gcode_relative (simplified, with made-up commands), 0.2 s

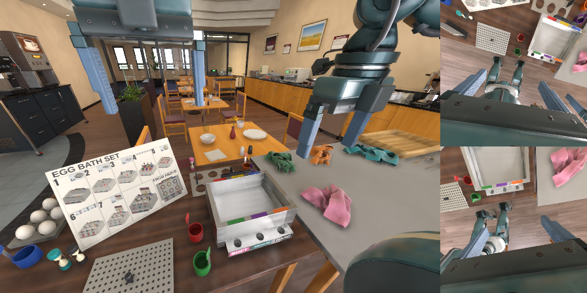R 280 -309 444, 0 0 -100, 0 -100 0, 110. L 352 -18 535, 0 0 -100, 0 -100 0, 110. Base. Camera 115 -30 582, 82 -29 -49, -33 -94 0

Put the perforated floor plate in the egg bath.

M100 (base) 40.2 -30.1 -0.8
